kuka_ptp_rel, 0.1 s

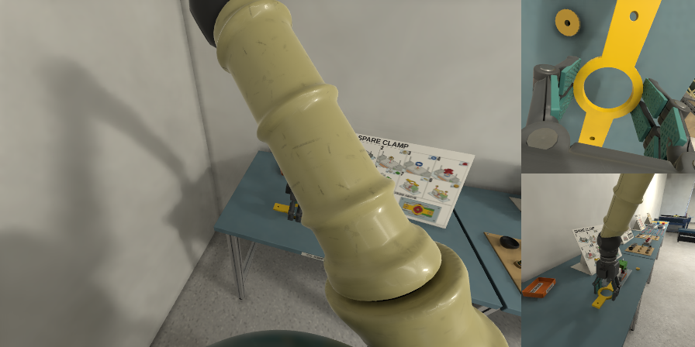R joints 131 -11 -28 123 65 -30 57, 581 -381 62, 0 -1 -100, -76 65 0, 73. Torso joints 688. Base. Camera 129 -32 698, 72 -30 -63, -39 -92 0

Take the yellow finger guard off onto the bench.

PTP_REL {A1 -0.99, A2 0.76, A3 0.96, A4 -0.45, A5 0.93, A6 1.30, A7 -0.64}
GRIP(67.2)
